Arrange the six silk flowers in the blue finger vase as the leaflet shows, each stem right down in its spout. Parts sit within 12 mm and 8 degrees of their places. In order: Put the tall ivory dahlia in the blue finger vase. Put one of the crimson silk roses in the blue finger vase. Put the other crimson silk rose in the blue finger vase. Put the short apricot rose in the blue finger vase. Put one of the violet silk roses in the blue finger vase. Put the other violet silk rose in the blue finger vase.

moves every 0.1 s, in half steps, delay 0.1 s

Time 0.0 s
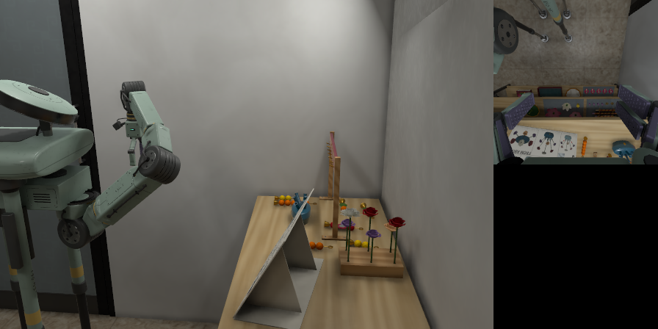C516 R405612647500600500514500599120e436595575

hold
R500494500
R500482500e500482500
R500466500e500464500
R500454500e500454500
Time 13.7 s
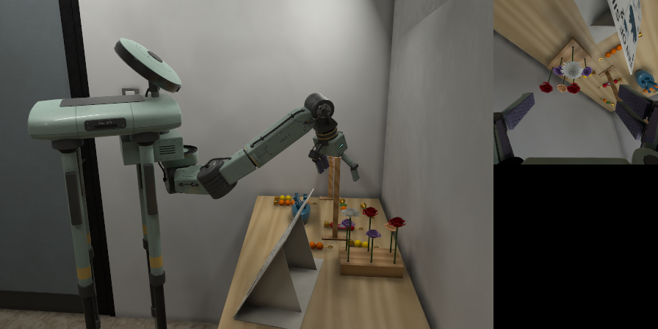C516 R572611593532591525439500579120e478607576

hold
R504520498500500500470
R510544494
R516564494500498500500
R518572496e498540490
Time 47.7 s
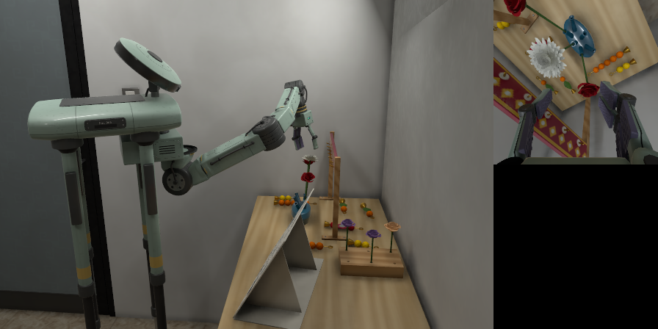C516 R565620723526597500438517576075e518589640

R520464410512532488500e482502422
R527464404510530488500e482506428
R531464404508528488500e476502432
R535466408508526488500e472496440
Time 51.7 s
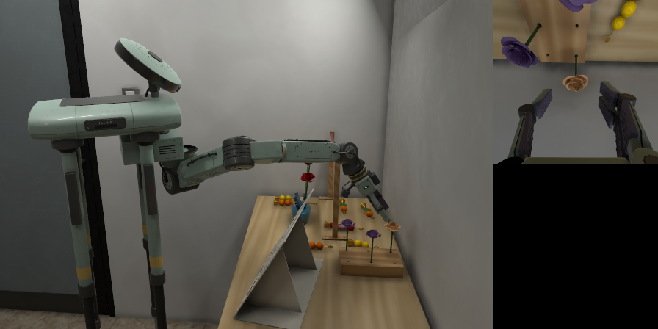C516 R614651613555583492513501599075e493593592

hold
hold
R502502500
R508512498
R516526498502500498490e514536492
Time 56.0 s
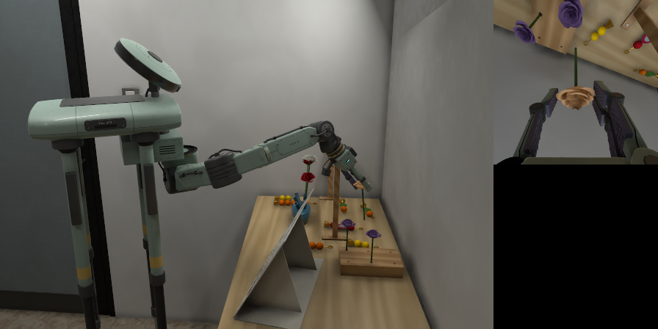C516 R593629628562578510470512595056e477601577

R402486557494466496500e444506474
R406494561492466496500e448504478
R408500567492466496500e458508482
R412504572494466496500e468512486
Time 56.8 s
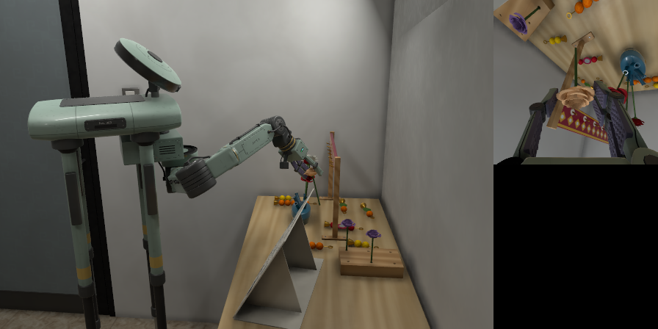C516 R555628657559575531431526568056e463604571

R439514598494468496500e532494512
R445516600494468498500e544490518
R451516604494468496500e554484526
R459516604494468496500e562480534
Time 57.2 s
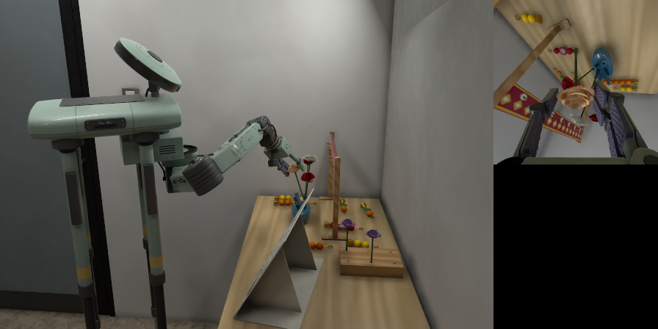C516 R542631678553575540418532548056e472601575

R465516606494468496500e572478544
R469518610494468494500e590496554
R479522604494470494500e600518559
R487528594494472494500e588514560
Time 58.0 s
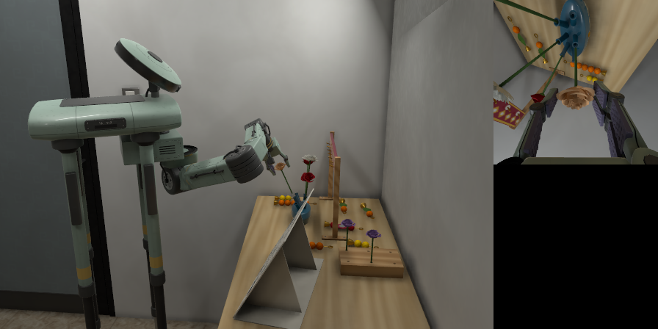C516 R535641713540576551409540512056e499602592

R500500498500500500500
hold
R500502500
R504508500
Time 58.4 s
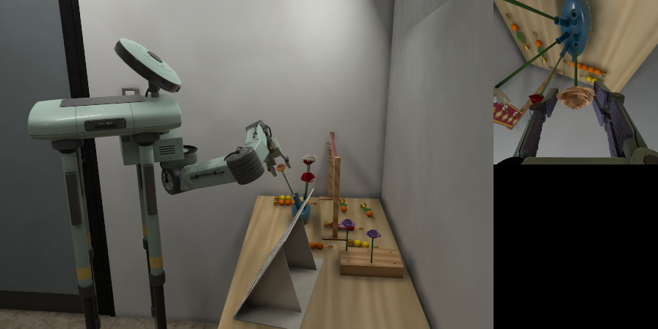C516 R535642713540576551409541511056e499602592

R506516500
R508520498
R510522498
R512526498
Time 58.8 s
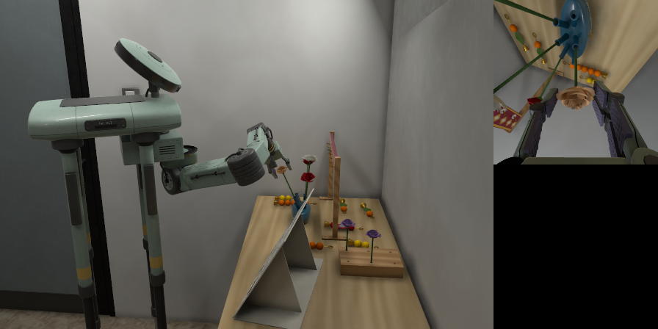C516 R536644713540576552409541511056e499603592

R514530498
R514530498
R512526498e502506500
R506516498e500500500
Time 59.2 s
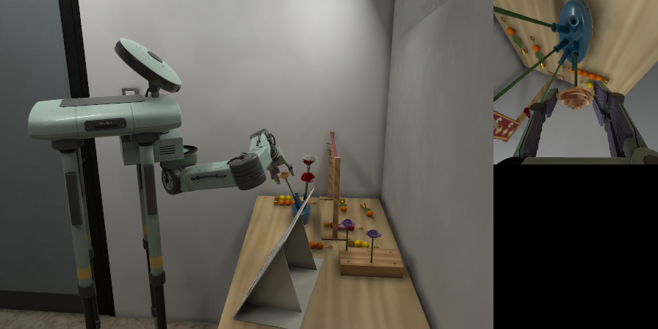C516 R539651713540576552409540511056e501607592

hold
hold
hold
R500500500498500502514
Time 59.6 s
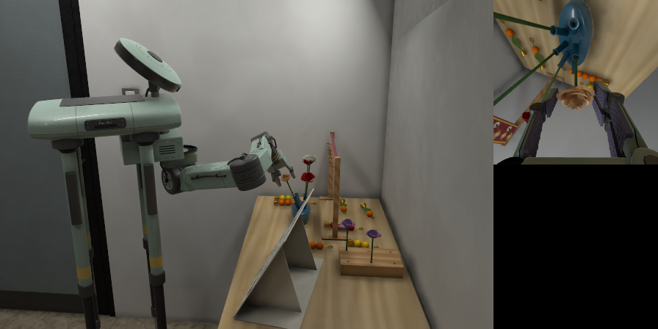C516 R540653713541575552409541512056e500607592

R500500500498500502511
hold
hold
hold
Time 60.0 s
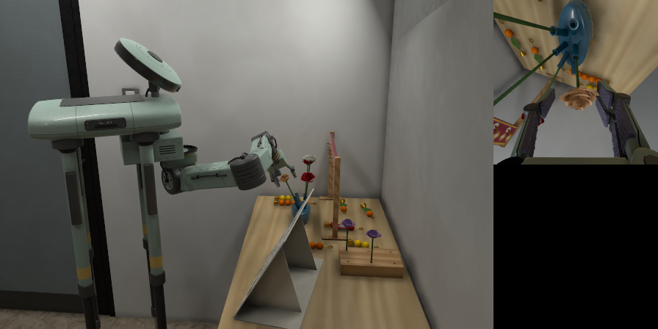C516 R540653713540576551409540511067e501607592

hold
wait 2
R492484488500500500504
R482466476
R476450464500502500500
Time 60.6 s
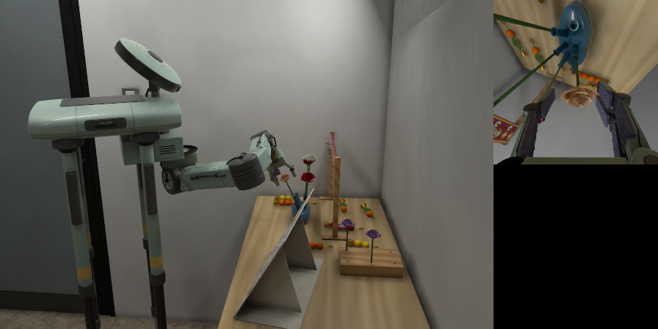C516 R538650711540576551409540511067e500607591

R476442452498502504500
R490444432496504508503e446490464
R506446414492508512496e446494464
R523454404490510514500e452500468
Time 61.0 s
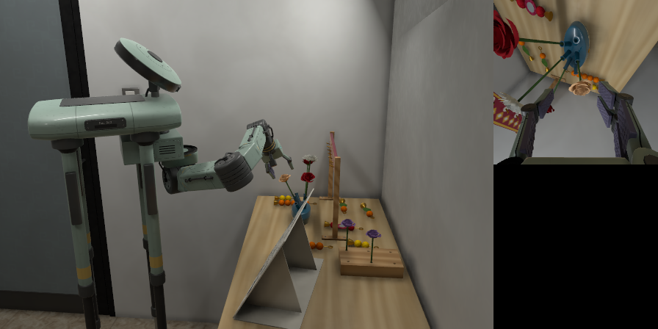C516 R535638699539579548408537513070e490604584

R535466400490510516500e460502476
R545478400490510516500e470502482
R551484402488510516500e482498490
R559490402488512516500e492494498
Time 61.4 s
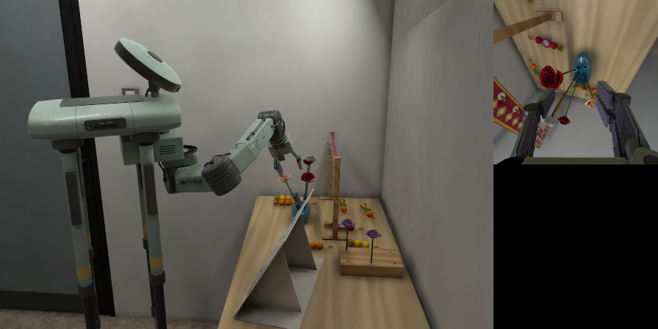C516 R543631677533586540406528517067e481605578

R563496404488512516500e498492502
R567500406488512516500e508490508
R571504408488512516500e518488514
R574508414488510514500e526486520
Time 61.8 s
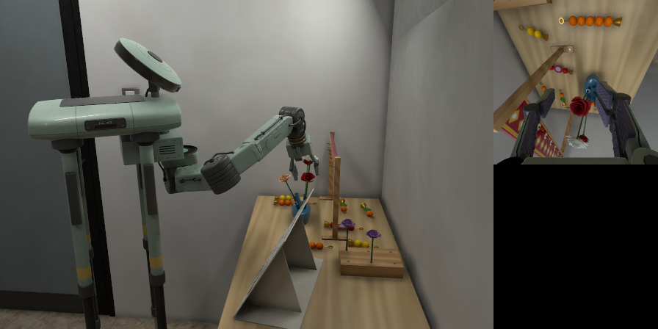C516 R556630657524592530404518523067e480604578

R576512414488512514500e532488524
R578514416488512514500e542490530
R576518418488510514500e546494532
R570526414486512514500e544498532
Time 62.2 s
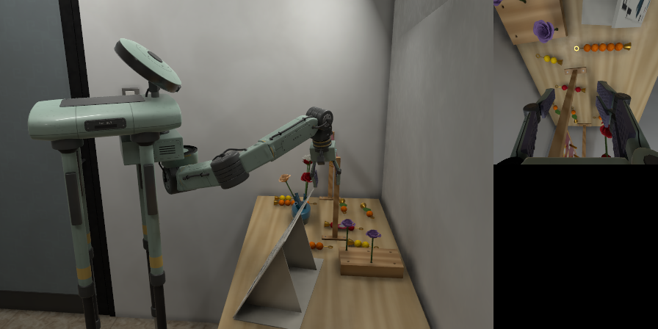C516 R572632639515596521405509529067e487602583

R562534410486512514500e542502532
R542544414488510512500e530510520
R524552422490508510500e516516506
R510552446492506506500
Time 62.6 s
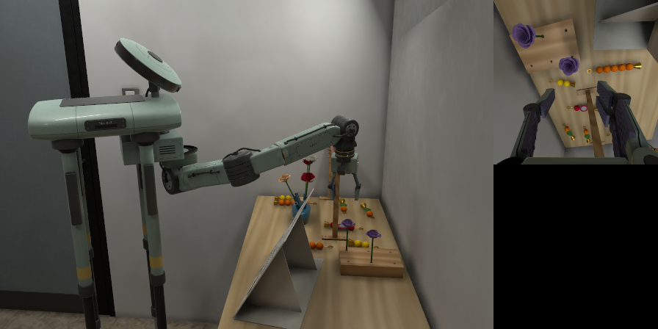C516 R584642619505599512407501536067e496604589

R504544474494504504500
R502524492
hold
hold
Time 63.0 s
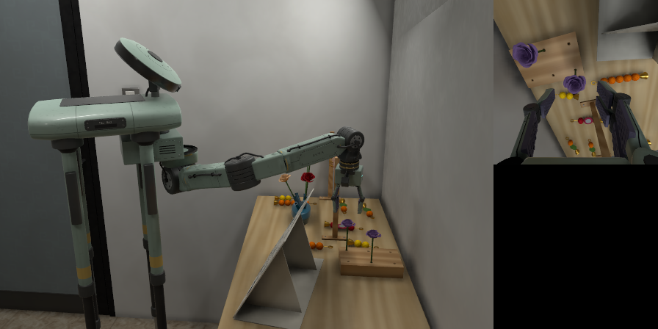C516 R585648615504599510407500537067e497607588

R500516500
R502532502500502500490
R504544504
R502548504e498518494
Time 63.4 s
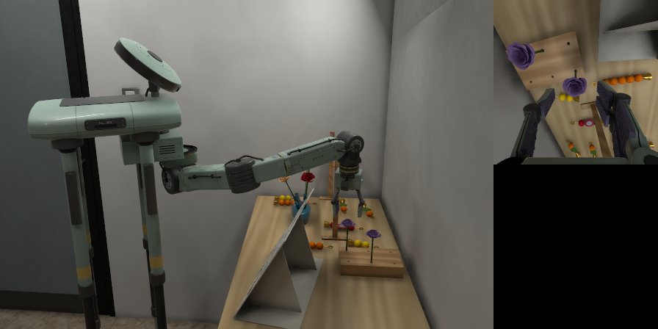C516 R585652616504599510408500538066e496608588

R502546504e498518494
R502538504e496516494
R502530502
R500524500
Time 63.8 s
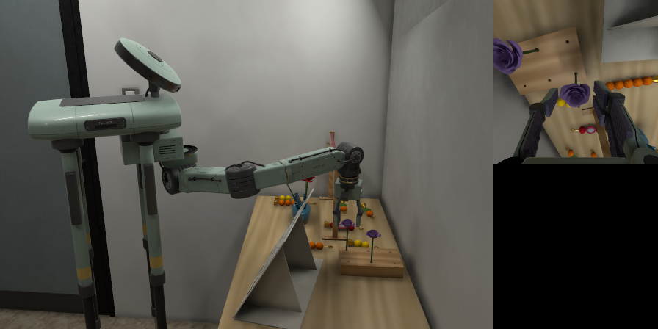C516 R585662616504599510408500538057e497613586

R500512502
hold
R500500500
R500500500500500500480
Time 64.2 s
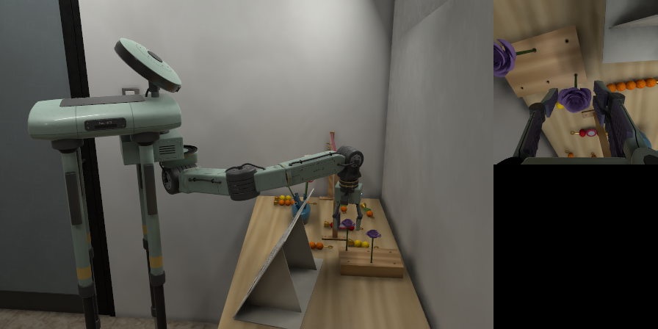C516 R585664617504599510408500538057e497614586

hold
hold
hold
hold
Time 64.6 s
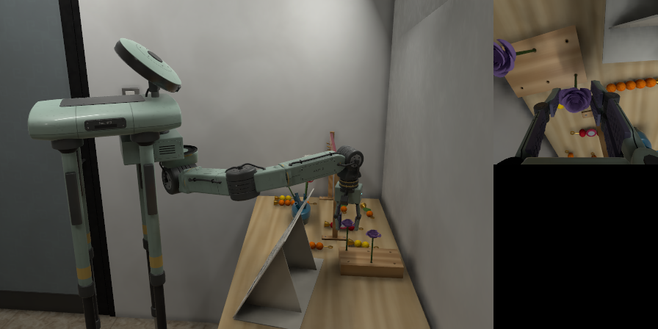C516 R585664617504599510408500538047e497614586

hold
hold
hold
R500486500
R500470500
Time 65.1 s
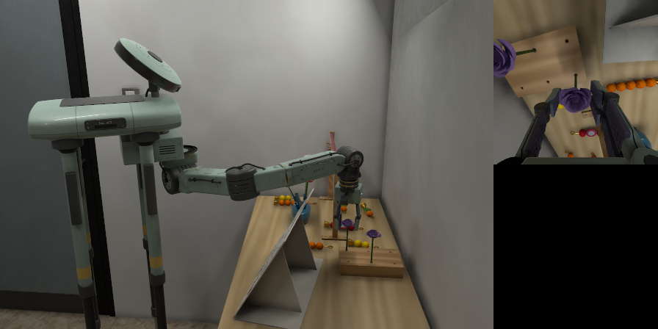C516 R585664617504599510408500538047e497614586

R500458500
R500456500
R500462500e500476508
R500472500
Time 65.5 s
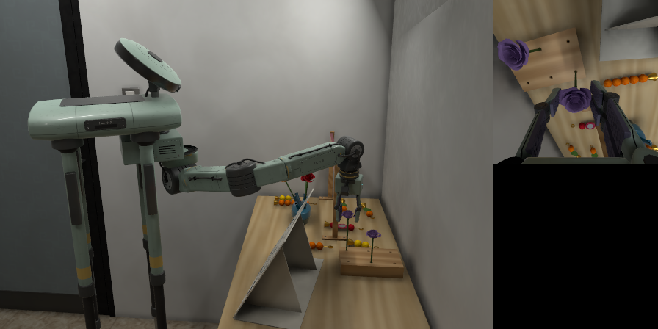C516 R585654617504599510408500538047e497609588

R500486500
R500494500
hold
R500500500
R500496502
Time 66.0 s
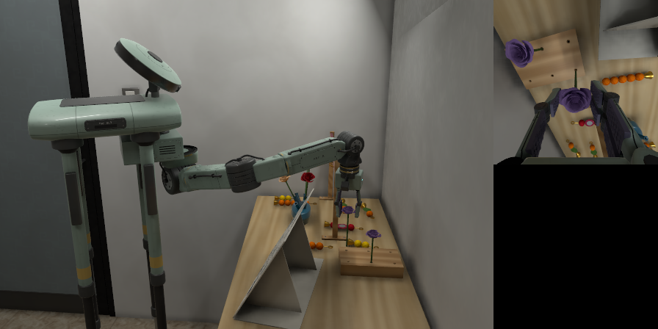C516 R585652617504599510408500538047e497608588

R500480508502498498500
R498462518504496496500
R488450544506494492500
R476448570508492488500e480480490
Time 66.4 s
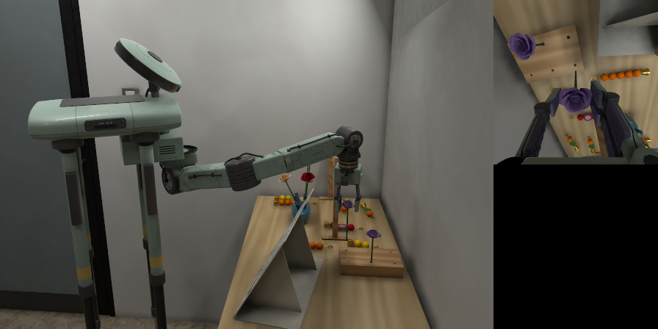C516 R584644622507599512407502536047e496606588

R458458580512490486500e464486476
R442470580516488484500e452500464
R428482576518488482500e444516456
R418492572518486482500e440526454
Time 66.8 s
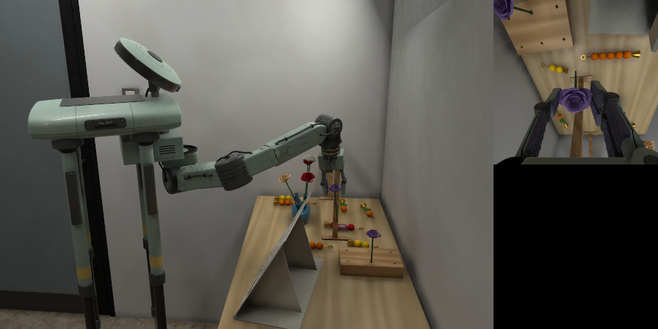C516 R572637639518596523405511529047e486605581

R414498568518486482500e438534454
R414504566518486480500e442544458
R416508568520484480500e444550462
R418512570520482480500e450556468
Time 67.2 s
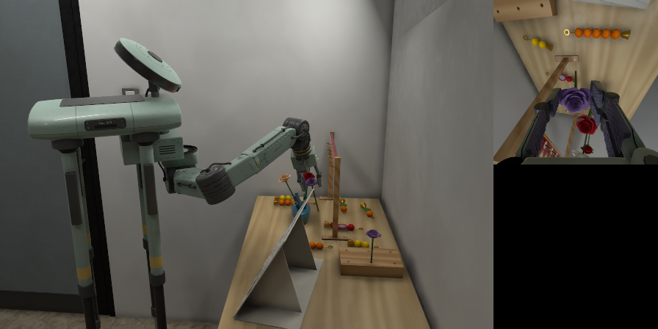C516 R556638652529589535405522522047e476611574

R420514572520482480500e458562474
R422518574520484478500e462562480
R434526574518484480500e472562484
R446532570518486482500e484562492
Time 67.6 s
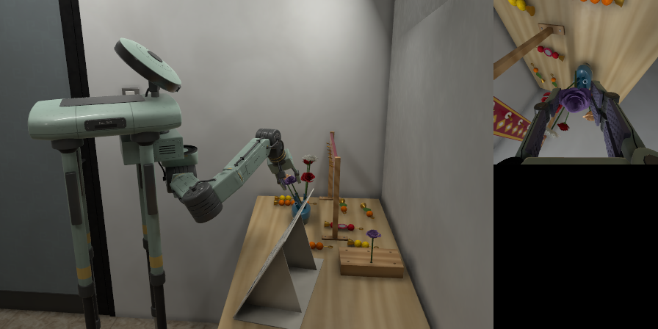C516 R537642669538577552408536514047e465625568

R472534554514490488500e496548496
R494528536508494492500
R502518516
hold
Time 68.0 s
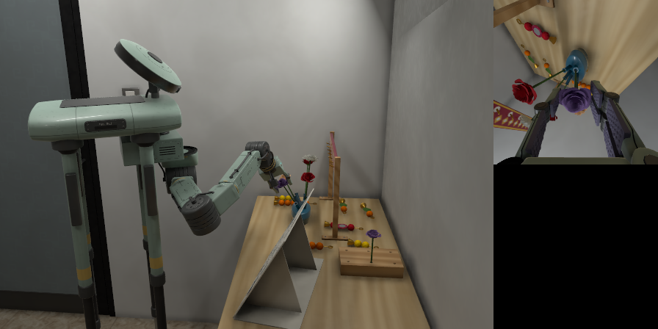C516 R534648678540570559410541512047e466632567

R500500500
hold
R502502502
R504508504
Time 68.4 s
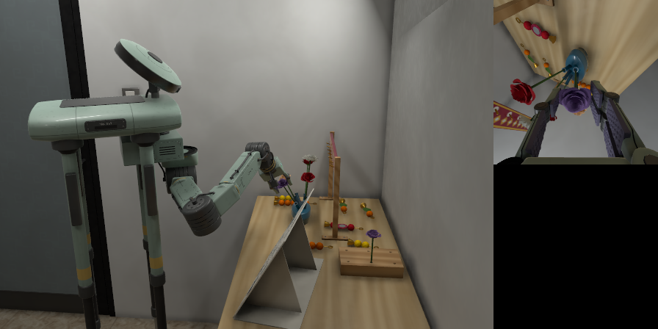C516 R534648678540571559410541512047e466632568

R508514508
R510516512
R510518512
R512522514
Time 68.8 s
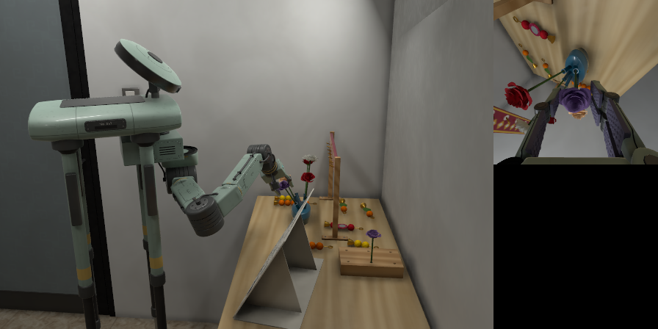C516 R536651680540571559410541512047e469633568

R514526516
R514526516
R512522516
R506512508
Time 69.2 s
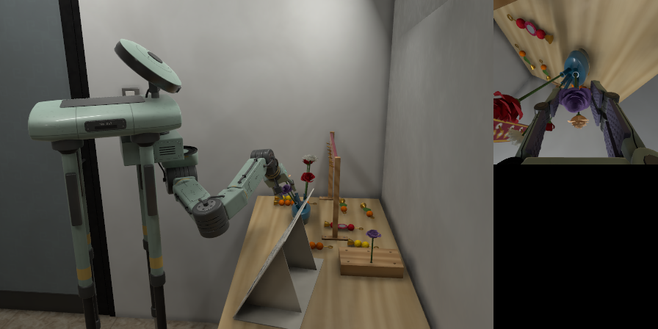C516 R539657684540570559410541512047e473635570

hold
hold
hold
R500502502498500500514
R500502502498500500512
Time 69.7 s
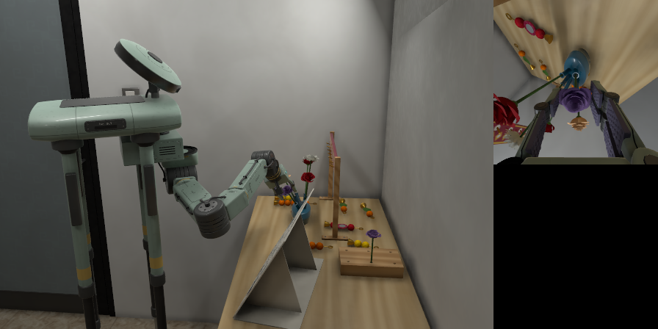C516 R539657684540570559410541512047e473636570

hold
hold
hold
hold
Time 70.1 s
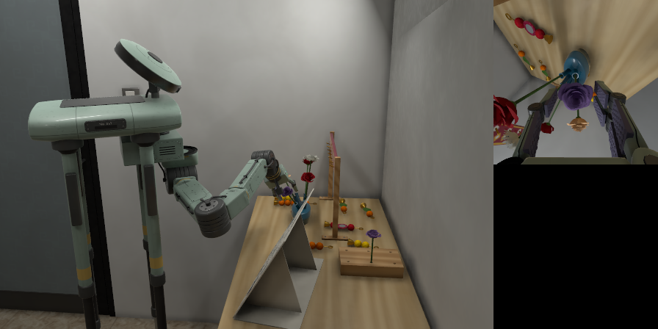C516 R539657684540571558410542511059e474635570

R492486488500500500504
R484470474500500500508e468486488
R478456462502502500500
R480450456502506502500
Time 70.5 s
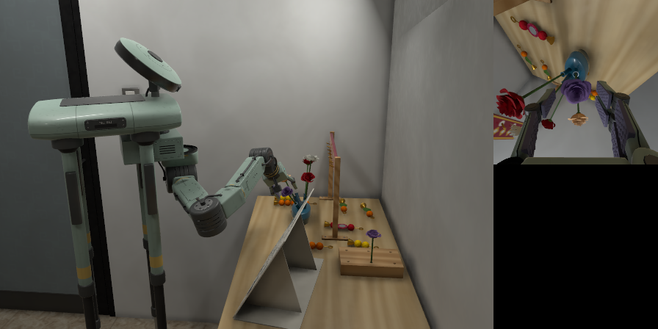C516 R537653680540571558410542512067e470634569

R504448442504516506500
R534446430506526508500e468474490
R554450426506532510500
R562458428506534510500
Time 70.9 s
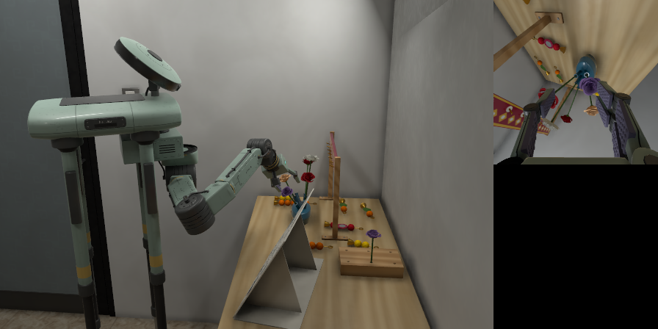C516 R540641667545571554411537526067e461631566

R568462428506534510500e496466500
R570464428506534510500e500460502
R570466428506536510500e506462504
R570470426506536510500e510464506
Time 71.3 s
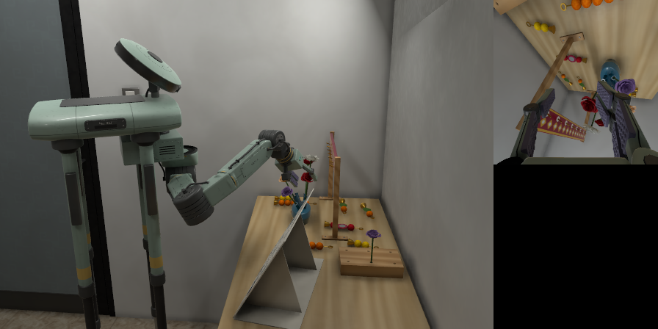C516 R556632649553573544419527553067e461621567

R568476426506534510500e512472506
R568480424506534510500e514470508
R568484420506536508500e514474508
R564490420506536508500e518476510
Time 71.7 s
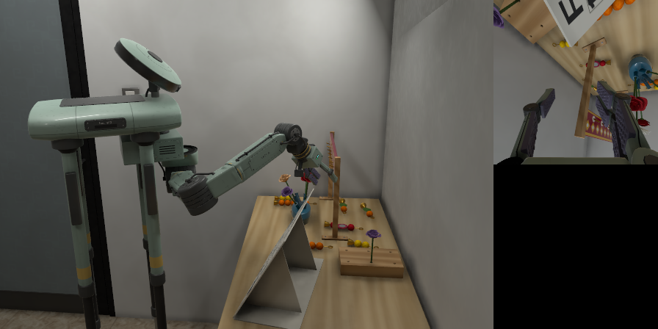C516 R569628635556575535431519570067e463616568

R564500416506536510500e520480510
R560508416506534510500e520484510
R556520412506534508500e518492508
R548530414506532508500e516498506
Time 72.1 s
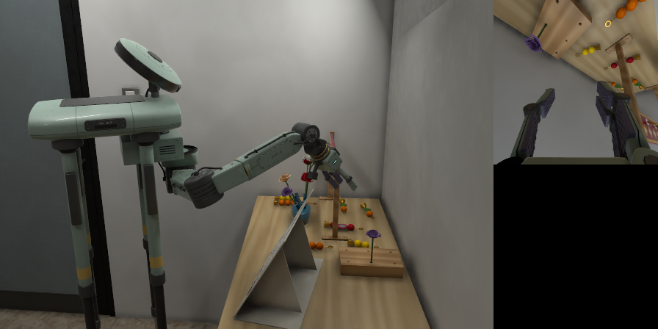C516 R584629615558578523453509588067e469612571

R540542412506534510500e514504504
R528554420504534508500e506510500
R516568432504532508500e498516496
R506572448504530508500e494520494
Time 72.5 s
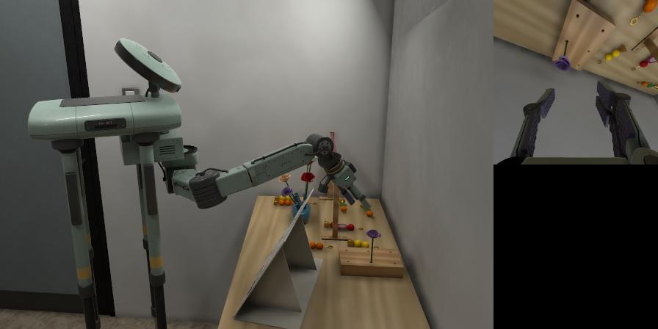C516 R591638599557581513473503596067e471613571

R506560470502520506500e502516498
R508544488502512504500e506512500
R506522498
hold
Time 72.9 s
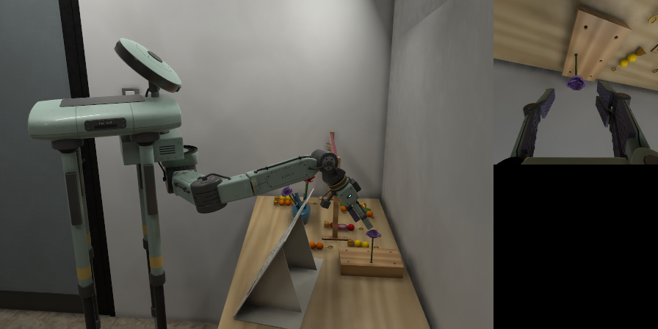C516 R592650593555583508486500599067e472617571

hold
hold
R508514502
R518528504500500500490
R524538506
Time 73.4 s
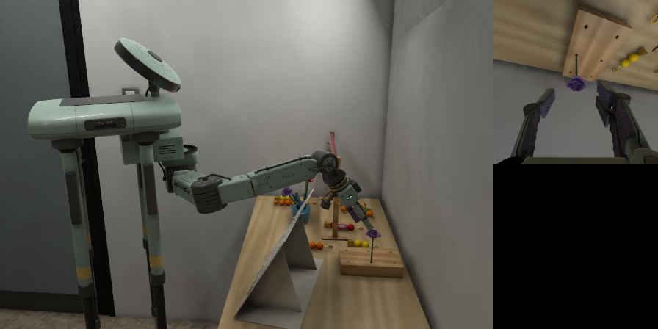C516 R593651593555583508486500599067e472618571

R526540504
R526538504
R522532502e514512506
R518526502e514506506
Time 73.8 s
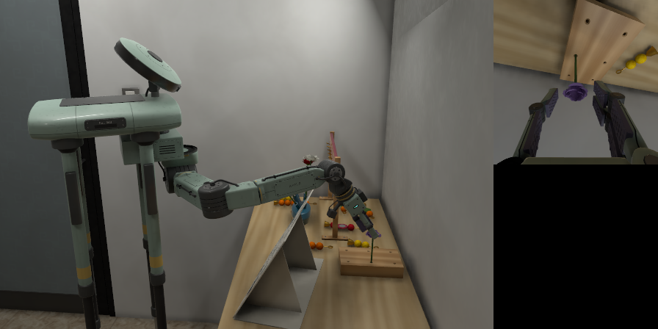C516 R599660594555583508486500599057e478623573

R512518502
R506510500
hold
hold
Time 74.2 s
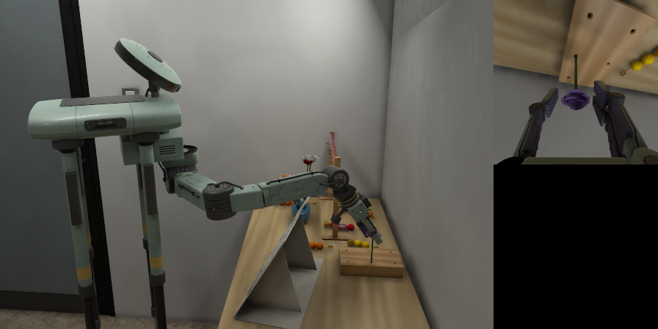C516 R601664594555583508486500599057e479624573

R500500502500500498480
hold
hold
hold
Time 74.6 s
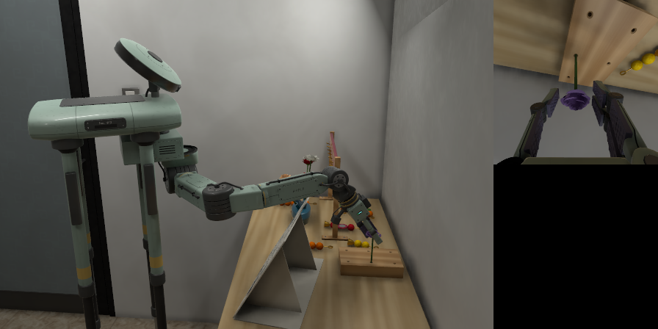C516 R601664595556583508486500599051e479624573

hold
hold
hold
hold
R500486500
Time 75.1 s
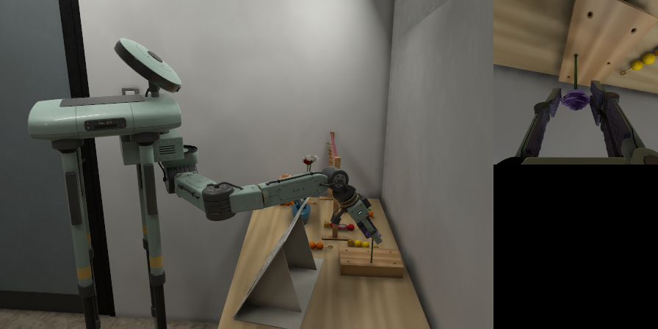C516 R601664595556583508486500599047e479624573

R500470500
R500458500
R500454500
R500460500e502474504
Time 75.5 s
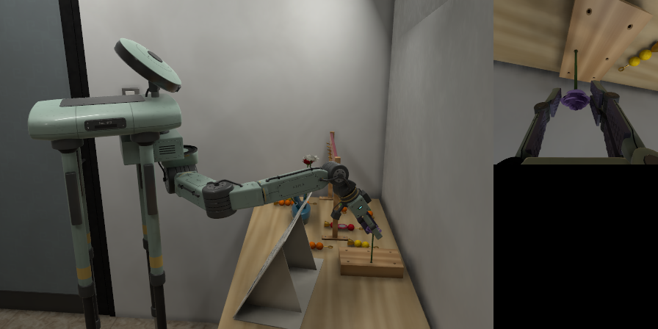C516 R601657595556583508486500599047e479621574

R500470500
R500484500
hold
hold
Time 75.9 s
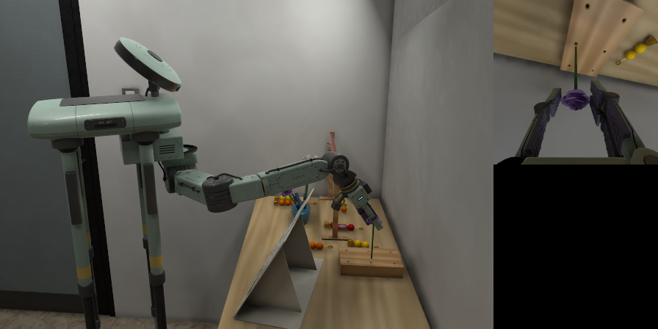C516 R601652595556583508486500599047e480618574

R496480508498494502500
R488460520496488502500
R472446544494482504500
R458444566492476504500e488464502
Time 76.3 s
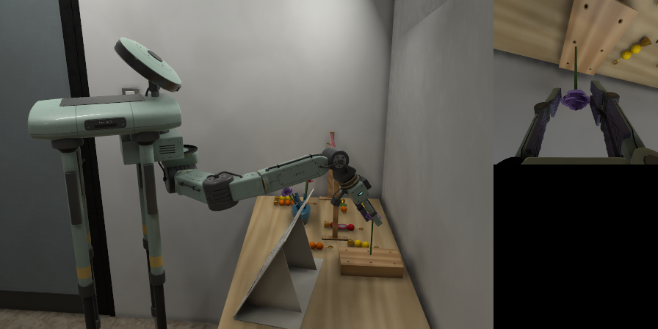C516 R600648597555583509482501598047e480616574

R448448578492472506500e486464502
R444454584494472506500e488472502
R440458588494470506500e486472502
R440462590492470504500e490472504
